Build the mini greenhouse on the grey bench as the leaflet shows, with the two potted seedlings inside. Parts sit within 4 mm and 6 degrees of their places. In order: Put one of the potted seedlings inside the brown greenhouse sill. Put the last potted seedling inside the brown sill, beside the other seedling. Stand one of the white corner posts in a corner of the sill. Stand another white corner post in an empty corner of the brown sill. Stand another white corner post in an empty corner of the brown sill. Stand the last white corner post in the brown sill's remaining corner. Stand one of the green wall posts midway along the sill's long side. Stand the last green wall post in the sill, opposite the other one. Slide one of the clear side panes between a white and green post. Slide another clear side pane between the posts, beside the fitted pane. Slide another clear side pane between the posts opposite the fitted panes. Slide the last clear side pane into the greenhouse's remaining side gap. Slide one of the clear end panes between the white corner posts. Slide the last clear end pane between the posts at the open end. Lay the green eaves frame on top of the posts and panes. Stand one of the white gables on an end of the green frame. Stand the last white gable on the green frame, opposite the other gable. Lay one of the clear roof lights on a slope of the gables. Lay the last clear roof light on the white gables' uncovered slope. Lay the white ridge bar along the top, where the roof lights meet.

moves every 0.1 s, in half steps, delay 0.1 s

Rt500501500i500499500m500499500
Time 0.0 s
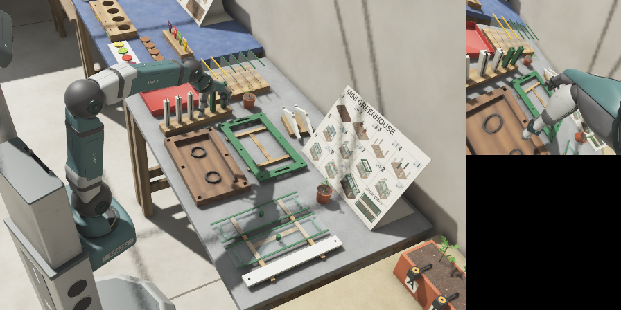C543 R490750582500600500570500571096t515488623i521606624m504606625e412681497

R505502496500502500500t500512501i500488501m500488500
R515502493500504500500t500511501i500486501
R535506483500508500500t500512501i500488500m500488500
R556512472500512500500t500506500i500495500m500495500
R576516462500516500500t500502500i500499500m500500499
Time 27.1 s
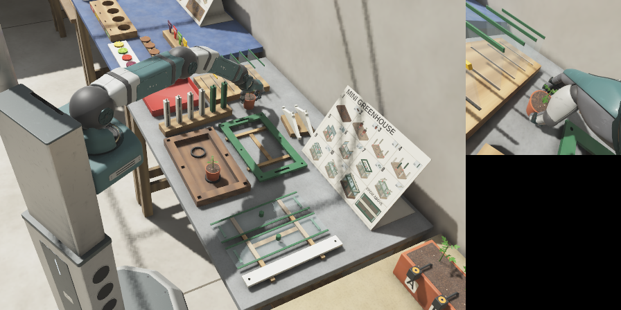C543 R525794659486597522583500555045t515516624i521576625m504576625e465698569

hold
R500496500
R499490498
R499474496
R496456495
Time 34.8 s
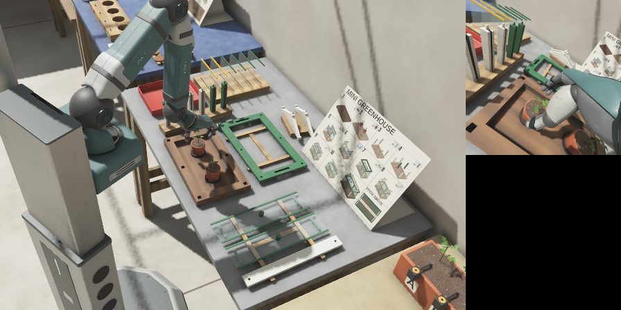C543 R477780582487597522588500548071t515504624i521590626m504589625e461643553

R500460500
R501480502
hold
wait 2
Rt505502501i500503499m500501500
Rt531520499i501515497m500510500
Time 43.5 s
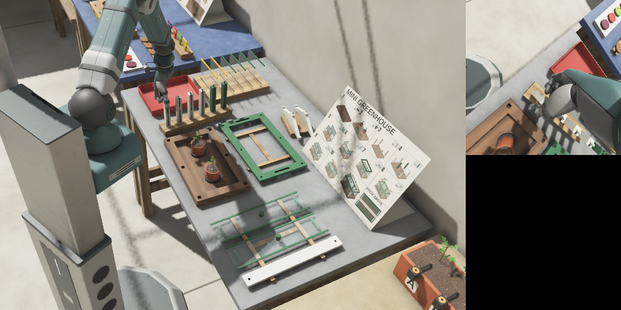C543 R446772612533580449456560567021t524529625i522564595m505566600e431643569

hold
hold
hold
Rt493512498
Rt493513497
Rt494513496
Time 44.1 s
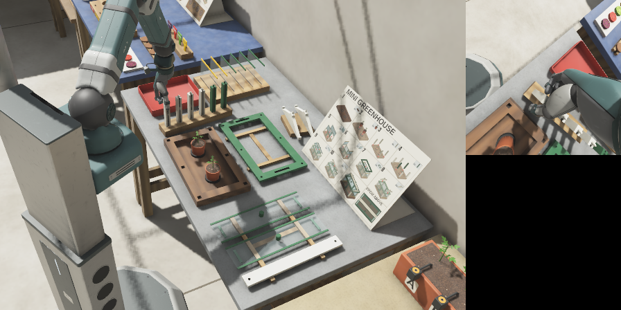C543 R447773612533580449456560567018t523531625i522564595m505566600e431643569

Rt498512496
Rt499512496
hold
Rt501509497
Rt499509497m500498500
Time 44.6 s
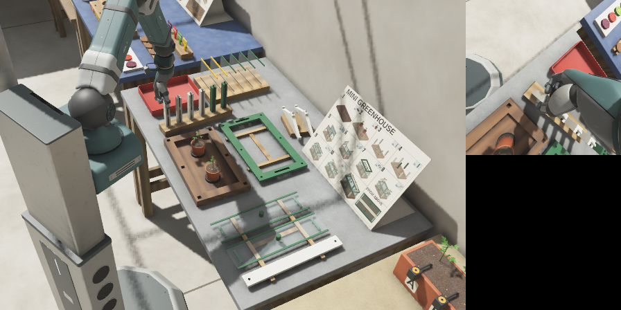C543 R447772612533580449456560567007t517544622i522564595m505567600e431643569

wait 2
R500498500
R500494500
R500488500
R499480498
R501470496
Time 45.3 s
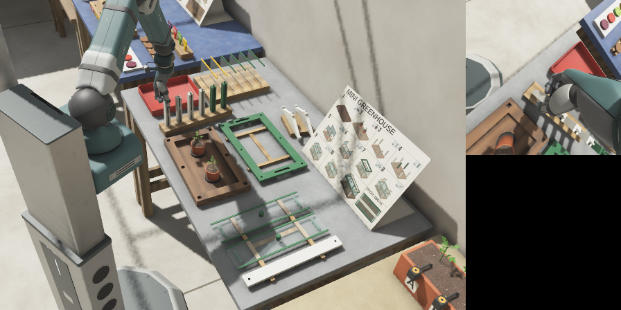C543 R447771612533580449456560567006t516544622i522564595m505567600e431642568

R503462489500502500500
R504462472500504500500
R507466454500506500500
R510480436500508500500
R512494425500510500500
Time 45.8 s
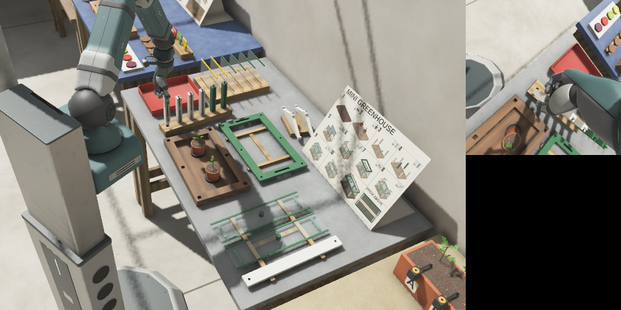C543 R447762606532580449458560568006t516545622i522564595m505567600e431634561

R510506432500510500500
R507514448498508501500
R505516467498506501500
R502514485
R501508496
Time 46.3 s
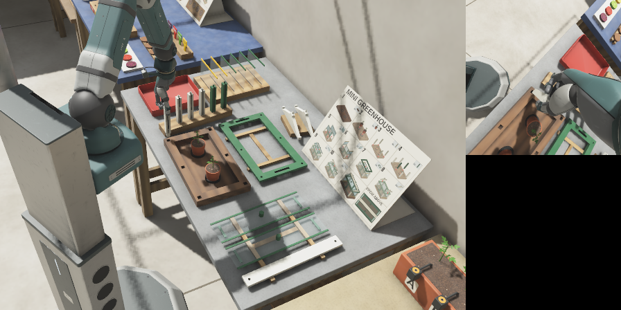C543 R449764590528580446464560571006t516545622i522564595m505567600e433629556

hold
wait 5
R501502497
hold
R501504497500498500500
R501506497
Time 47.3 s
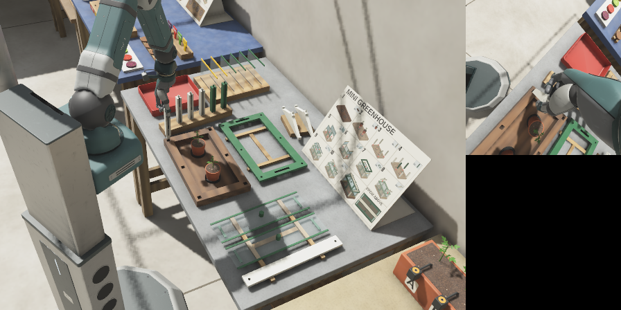C543 R450765589527580446464560571006t516545622i522564595m505567600e434630556

R501510497
R501512497
R500510500
R500510500
R500510500
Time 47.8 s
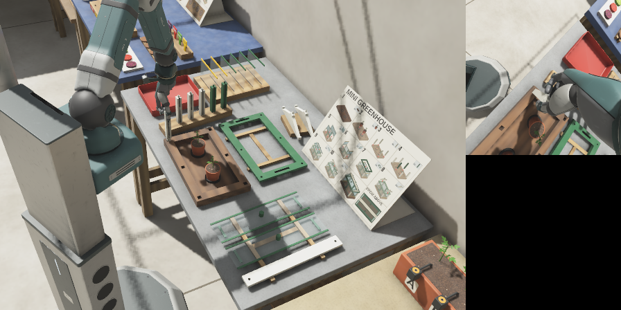C543 R450768589528580446463560571006t516545622i522564595m505567600e434632558

R500510500
R498512501
R498512501
R500510500
R500506500
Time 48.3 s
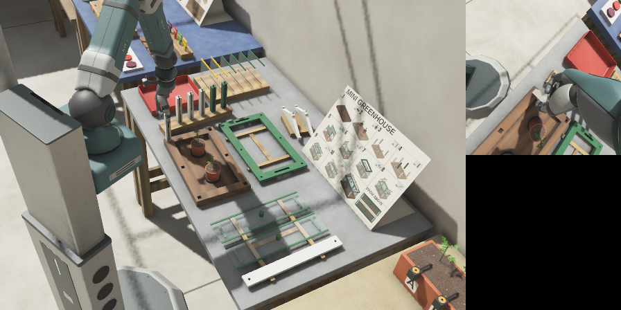C543 R450771589528580446463560571006t516545622i522564595m505567600e435634559

R500504500
hold
hold
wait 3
Rt504492501m500499500
hold
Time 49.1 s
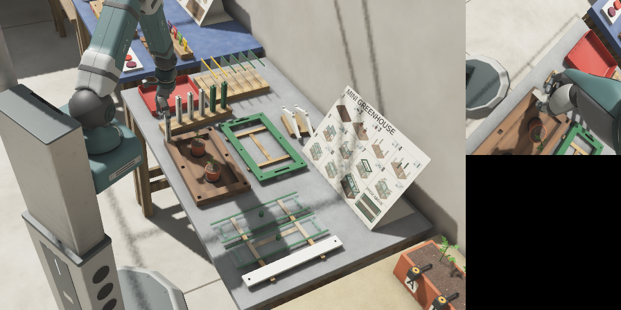C543 R450772589528580447463560571006t516544622i522564595m505567599e435634560

Rt504491501
Rt502491502m500501500
Rt500492501
Rt500497501
Rt501500500
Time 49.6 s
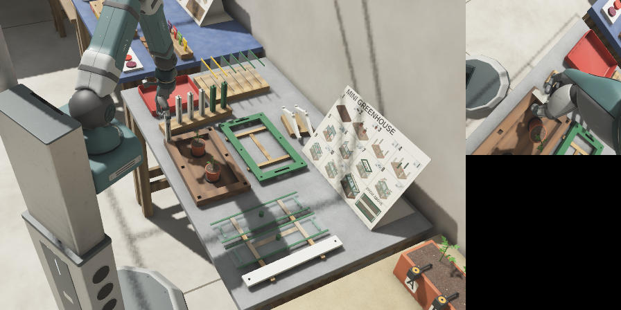C543 R450772589528580447463560571019t520531624i522564595m505567599e435634560

hold
Rt502501500
Rt502499500
Rt503498501
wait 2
R501498502
R499494503
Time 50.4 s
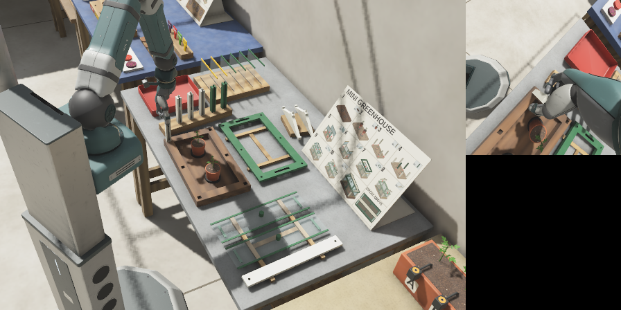C543 R450772589528580447463560571020t524530625i522564595m505567599e435634560

R499482503
R499470503
R500456508
R505448517500498500500
R512450538500496500500
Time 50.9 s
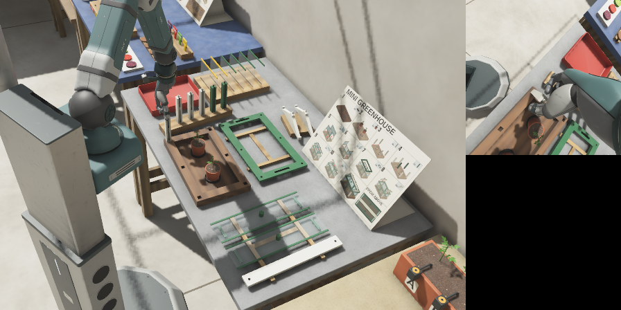C543 R449766590528580447463560571020t524530625i522564595m505567599e433631557

R516460560500494500500
R522476579500492500500
R525492587500492500500
R523504581500492500500
R519510567500494500500
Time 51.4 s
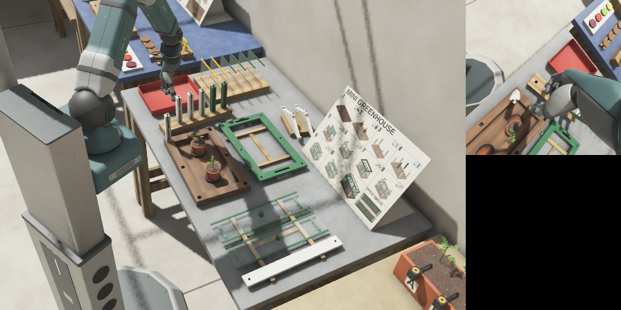C543 R454757607531580448459560569020t524530625i522564595m505567599e434633559

R514512544500496500500
R507512523
R503508510502498499500
hold
hold
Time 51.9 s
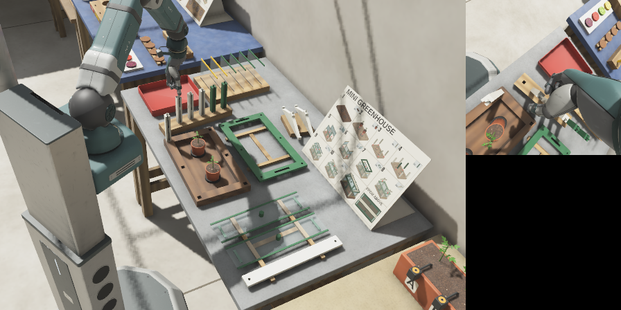C543 R458760618533580449456560567020t524530625i522564595m505567599e435640565

hold
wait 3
R500504500
R499510503
R497526503
R497538503
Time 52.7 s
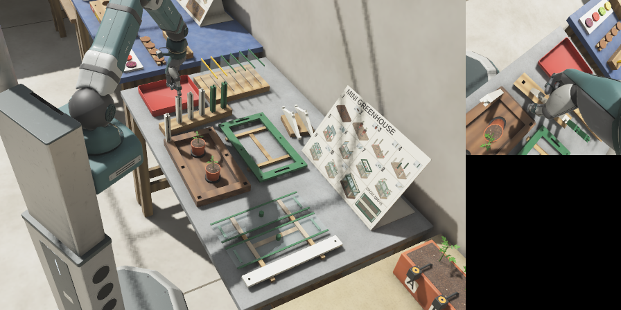C543 R458761618533580450456560567020t524530625i522564595m505567599e435641566

R499544503
R500544500
R501534497
R501522497
R501512497
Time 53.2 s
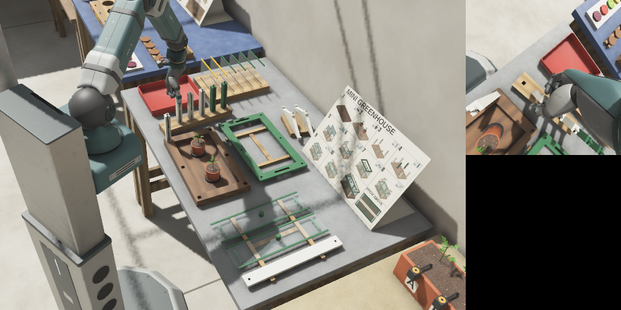C543 R457771618533580450456560567020t524530625i522564595m505567599e437647570

R503504497
hold
hold
hold
Rt493512497
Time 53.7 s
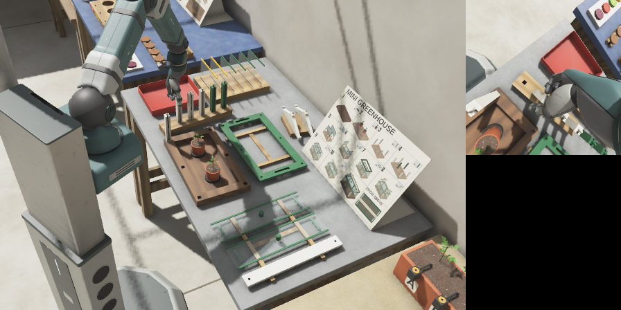C543 R458773618533580450456560567020t524530625i522564595m505567599e437648571

Rt494515496
Rt495514495
Rt499513495
Rt498513494
Rt497513494
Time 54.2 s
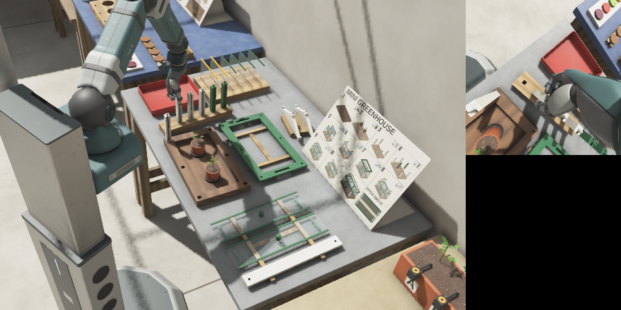C543 R458773618533580450456560567007t518544621i522564595m505568599e437648570

Rt498512495
Rt501511496m500498500
Rt501511495
hold
hold
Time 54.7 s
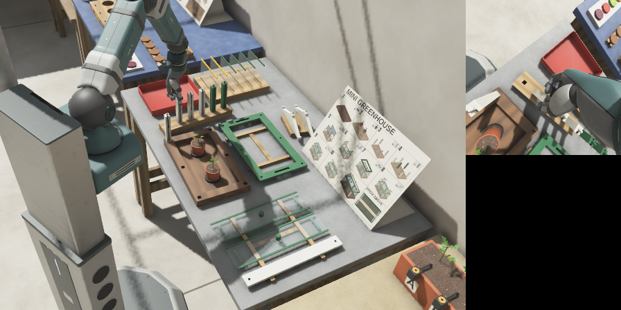C543 R458773618533580450456560567007t517545621i523565595m505569599e437648570

R500496500
R500492500
R500484500
R500474500
R500456500
R502440499500502500500
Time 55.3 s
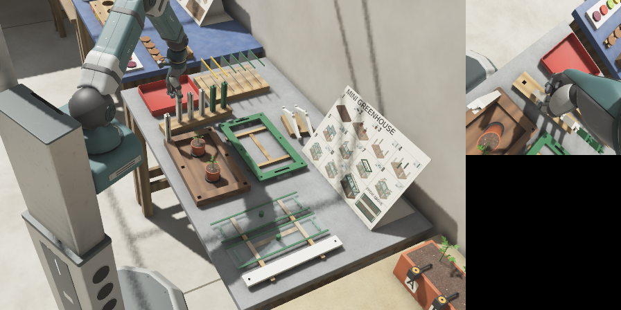C543 R458769618533580450456560567007t517545621i523565595m505569599e437646569

R503422497500506500500
R505410496500508500500
R508404493498514501500
R514408491498522501500
R520424490498534501500
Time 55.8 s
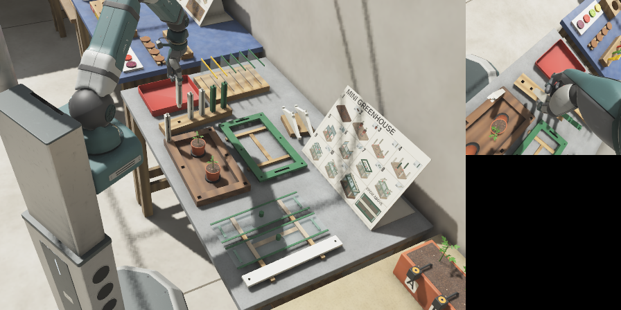C543 R459748617530580448461560570006t517545620i523565594m505569599e434634560

R525446486500544500500
R529472485500552500500
R531498484498556501500
R534520487498558501500
R538536488500562500500
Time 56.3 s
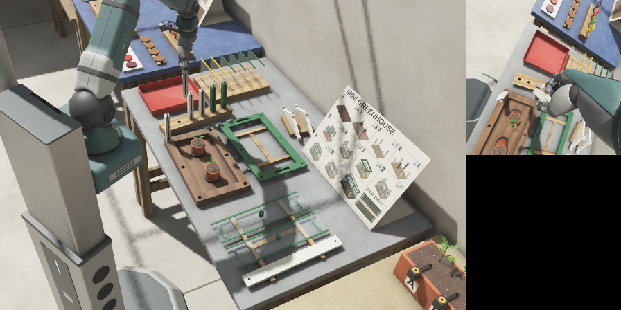C543 R464736613506580440492560579006t517545620i523565594m505569599e437629554

R540544488500564500500
R540548488500564500500
R541550490500564500500
R543552491502566499500
R545552490502566499500
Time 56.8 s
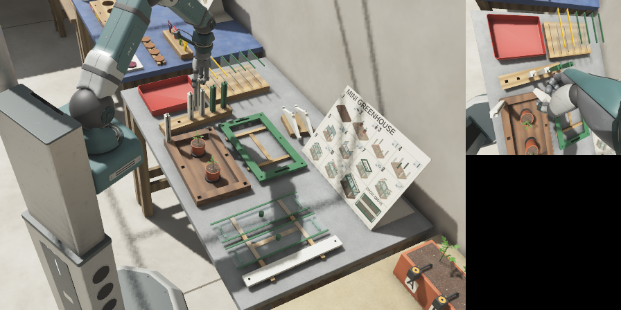C543 R474748610470579447538561569006t517545620i523565594m505569599e446635556

R548550492502564499500
R542550493500554500500
R532548494500542500500
R518538497502526499500
R508526498502512499500
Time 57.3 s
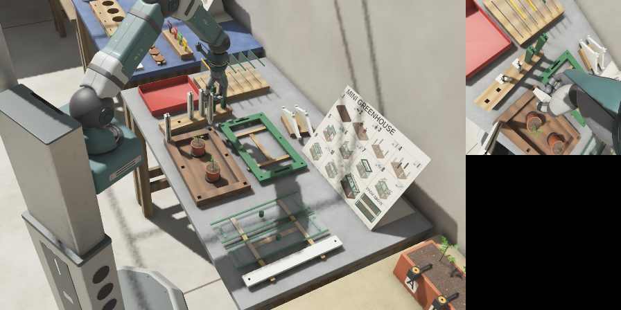C543 R484762609447579469569561539006t517545620i523565594m505569599e455643557

R504514499
hold
hold
hold
R498498501500500500500
hold
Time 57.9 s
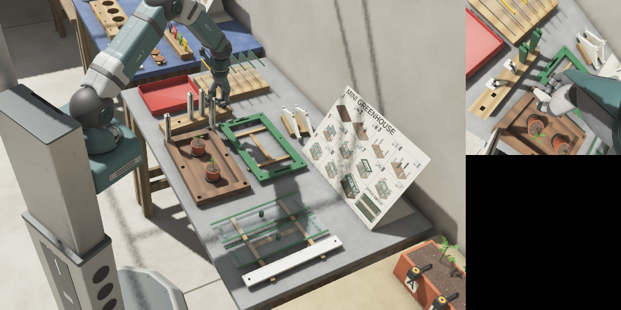C543 R485766609446580473571560536006t517545620i523565594m505569599e456645558

R500500500
hold
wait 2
R498500501498502501500
R496502501497504503500
R496504501497506503500
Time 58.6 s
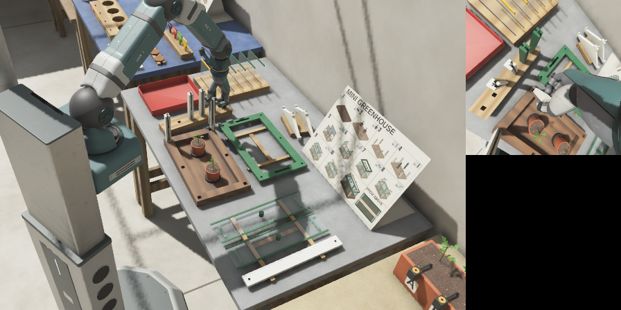C543 R485766609445579472571561535006t517545620i523565594m505569599e456645558

R496506501
R498508501498502501500
R500510500
R500512500
R500512500
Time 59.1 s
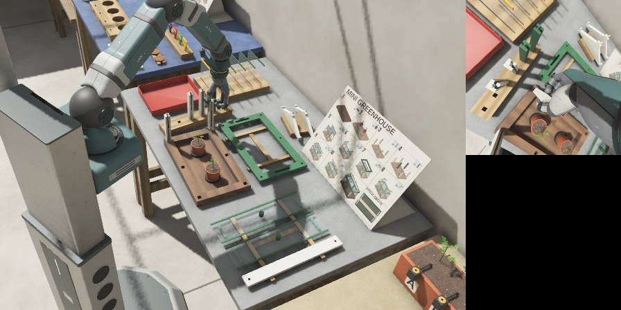C543 R484768609444578472571563532006t517545620i523565594m505569599e457647560

R500510500
R500510500
R501512497
R501512497
R502510499
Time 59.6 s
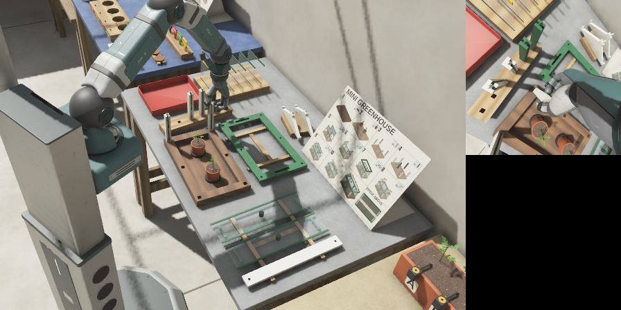C543 R484771609444578472571563532006t517545620i523565594m505569599e457649560

R500506500
R500504500
hold
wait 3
Rt503495500m500499500
Rt501496500
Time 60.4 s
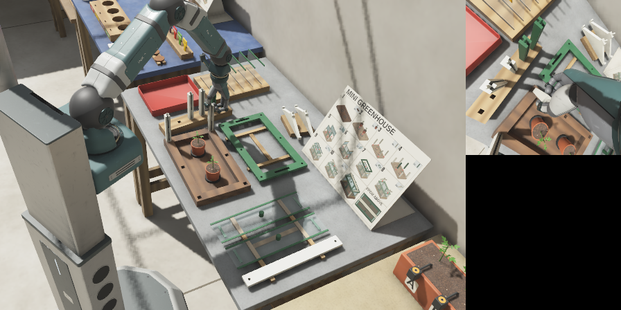C543 R484772609444578472571563532006t517545620i523564594m505568599e458650561

R500500500t500496501
Rt500495501m500501500
Rt500493502i500501499
Rt500495501
Rt500498501
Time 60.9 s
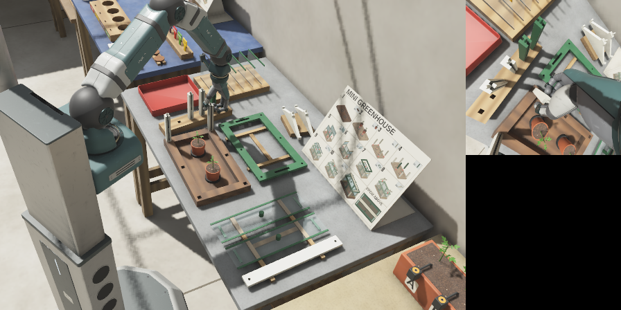C543 R484772609444578472571563532013t518538622i522564595m505568599e458650561

Rt501500500
hold
Rt501500500
hold
Rt501500500
Rt505497502
R500498500
R503494501
R504482501t502498501
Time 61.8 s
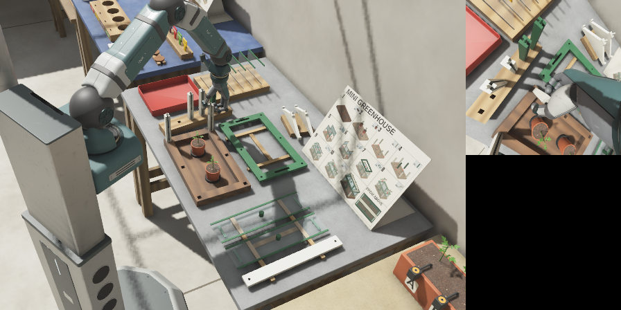C543 R484772609444578472571563532018t523534624i522565594m505568599e458650561

R504468501
R500452500500496500500
R494444502500490500500
R485448505500476500500
R478460509500460500500
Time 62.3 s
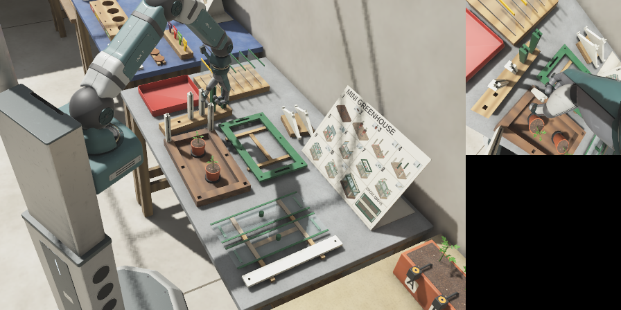C543 R485762609445578471570562535020t525532625i522565594m505568599e455644558

R473476513501446502500
R469488516501436502500
R470494518502432499500
R469496516502432499500
R470498518502432499500
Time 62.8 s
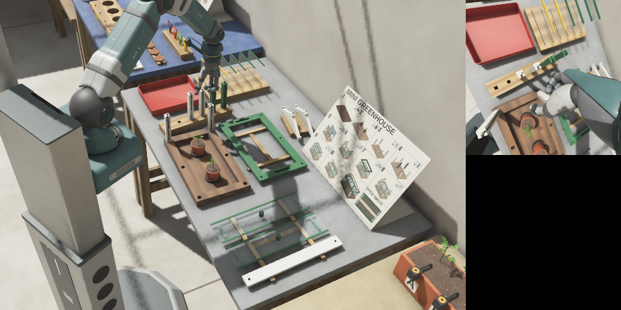C543 R478756612466578448544562565020t525532625i522565594m505568599e450641559

R472498519502432499500
R475498522502432499500
R478498524500434500500
R476502524500432500500
R476506524502434499500
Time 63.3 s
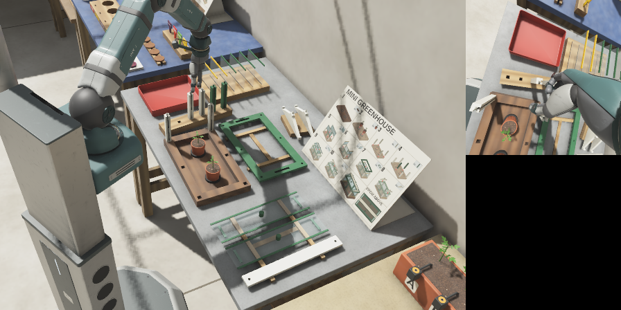C543 R472755617503580439496561579020t525532625i522565594m505568599e444642563

R480510525502442499500
R484516522500452500500
R490516514500468500500
R494512508500482500500
R499506503502492499500
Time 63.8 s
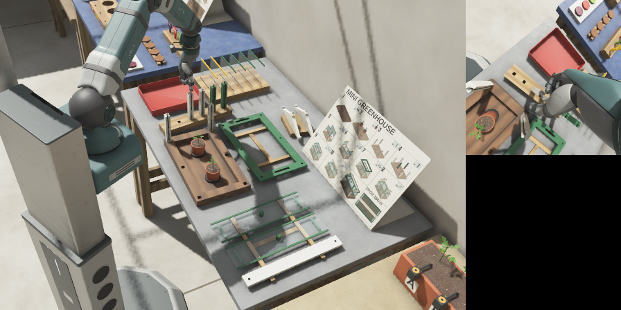C543 R468759623531580448459560568020t525532625i522565594m505568599e441646567

hold
R502500499500500500500
hold
hold
hold
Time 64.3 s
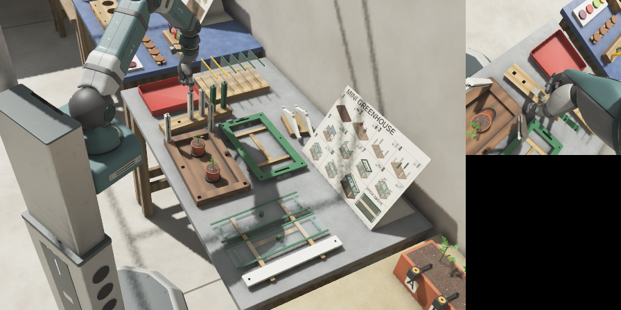C543 R468759624533580450456560567020t525532625i522565594m505568599e440646568

hold
R499504503
R497510505
R497526505
R499540503
R499546503500498500500
R500544500
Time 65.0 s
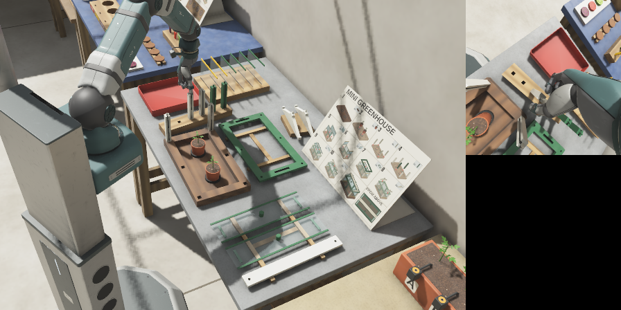C543 R468765625533580450456560567020t525532625i522565594m505568599e441650570

R499534498500500500500
R501522497
R501512497
R503504497
hold
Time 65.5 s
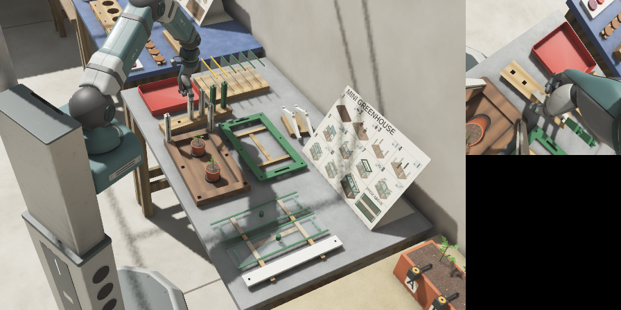C543 R468773625533580450456560567020t525532625i522565594m505568599e442655572

hold
hold
Rt491496500
Rt492508498
Rt493512497
hold
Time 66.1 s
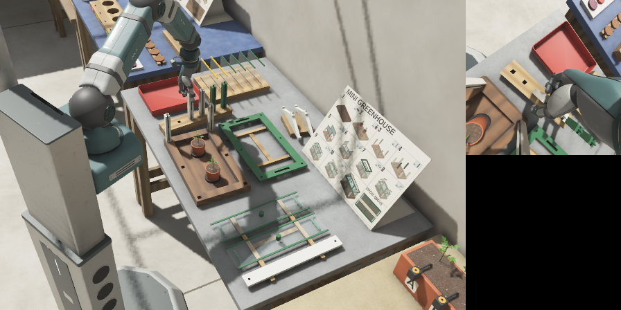C543 R468773624533580450456560567020t518531625i522565594m505568599e442654572

Rt500511497
Rt502511496
Rt502511496
Rt502510496
Rt500509497m500499500
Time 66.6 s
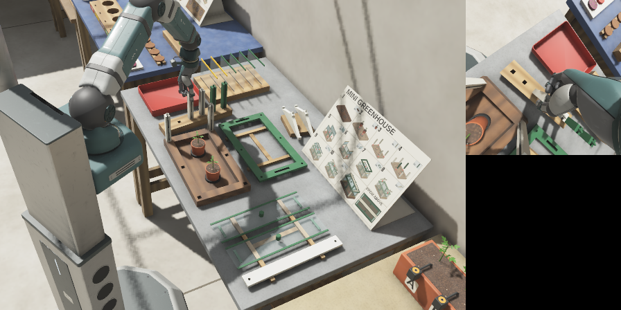C543 R468773624533580450456560567007t517546621i523566594m505569599e442654572

Rt499509497
hold
Ri500498500
Rt499509496
R499498498
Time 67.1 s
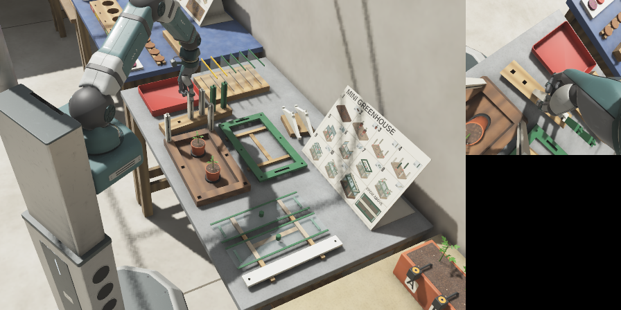C543 R468772624533580450456560567006t515546621i523566594m505570599e442654572

R499492498
R500482500
R502472499
R504458492500506500500
R507448481500516500500
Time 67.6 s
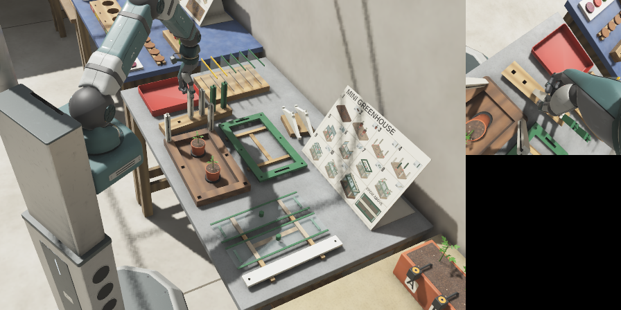C543 R468768624533580450456560567006t514547621i523565594m504570599e442652571

R512446463500532500500
R518446449500546500500
R523450439498558501500
R525456432498564501500
R527460431498566501500
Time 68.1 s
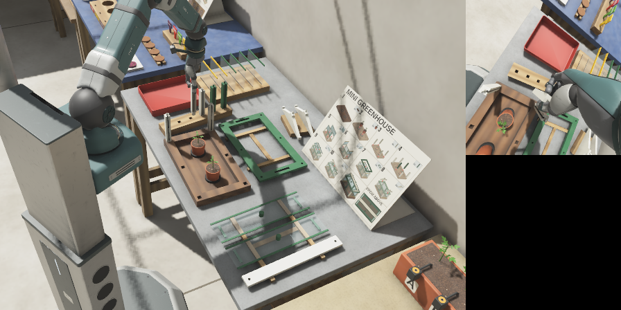C543 R472754611511580441486560579006t514546621i523565594m505570598e443639561

R527460433500568500500
R529462437500568500500
R531464438498568501500
R532472440498568501500
R532482442498566501500
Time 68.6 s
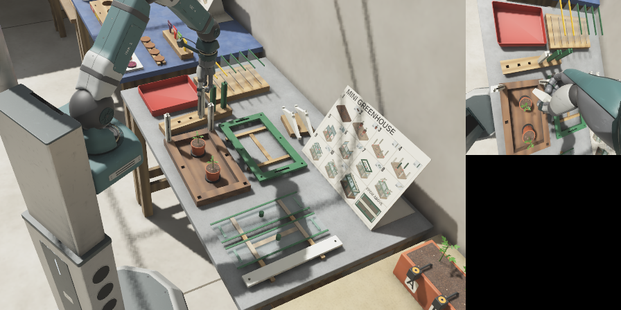C543 R478744593473580446536560571006t514546621i523565594m505570598e445628547

R533490444500566500500
R535494443500566500500
R535498445500566500500
R538502446498566501500
R540506448498566501500
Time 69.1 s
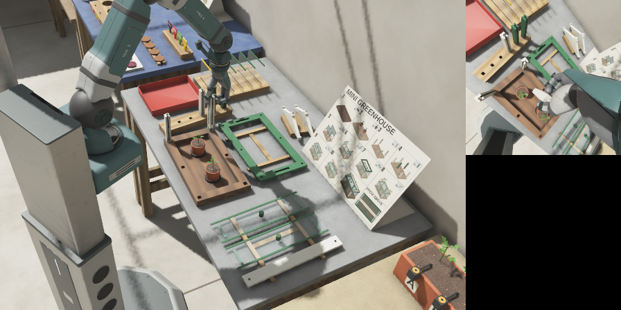C543 R486742579446580472571560536006t514546621i523565594m505570598e448623536

R542510447500566500500
R544512447500566500500
R546510446500566500500
R546512444500568500500
R547514444500568500500
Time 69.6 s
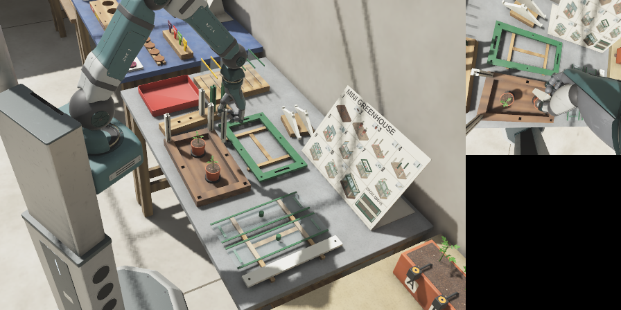C543 R498745566440579509578561487006t514546621i523565594m505570598e454622528

R549522441500566500500
R551532440500566500500
R552546438500566500500
R552556438500564500500
R546560444499558498500
